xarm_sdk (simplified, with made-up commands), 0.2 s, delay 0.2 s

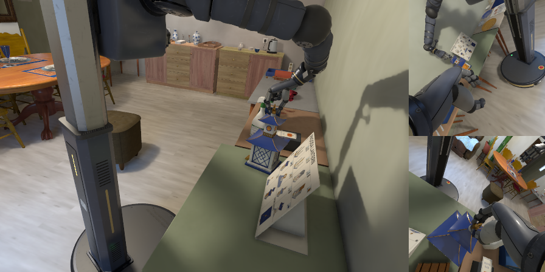R 497 -329 263, -1 0 -100, -37 93 0, 9, tips 14 36 123, 24 61 125, 5 60 124, -9 41 58, -21 40 52. L 396 295 402, 2 -1 -100, 27 96 -1, 36, tips 15 -21 124, 24 -72 125, 6 -72 125, -10 -40 66, -22 -39 59. Base. Camera -371 -740 607, 66 59 -47, 69 -72 6
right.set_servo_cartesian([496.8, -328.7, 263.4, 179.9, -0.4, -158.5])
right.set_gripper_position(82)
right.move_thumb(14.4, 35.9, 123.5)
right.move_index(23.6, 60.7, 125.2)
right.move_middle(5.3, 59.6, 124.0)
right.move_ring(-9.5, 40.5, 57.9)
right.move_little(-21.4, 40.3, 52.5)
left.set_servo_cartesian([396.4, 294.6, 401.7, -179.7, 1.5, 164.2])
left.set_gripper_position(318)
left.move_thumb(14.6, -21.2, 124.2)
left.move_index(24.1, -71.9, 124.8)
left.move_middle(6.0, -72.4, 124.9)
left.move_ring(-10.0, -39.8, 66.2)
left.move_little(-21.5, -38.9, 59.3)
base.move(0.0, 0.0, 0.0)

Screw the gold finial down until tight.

right.set_servo_cartesian([495.6, -327.8, 262.0, 179.2, 0.0, -208.5])
right.set_gripper_position(0)
right.move_thumb(17.7, 58.3, 113.9)
right.move_index(21.3, 47.0, 120.2)
right.move_middle(5.2, 50.0, 119.4)
right.move_ring(-10.5, 41.5, 56.9)
right.move_little(-21.1, 40.4, 52.1)
left.set_servo_cartesian([396.4, 294.8, 401.4, -179.7, 1.5, 164.2])
left.move_thumb(14.8, -21.2, 124.2)
left.move_index(24.1, -72.0, 124.8)
left.move_middle(6.0, -72.4, 124.8)
left.move_ring(-10.0, -39.8, 66.3)
left.move_little(-21.5, -39.0, 59.4)
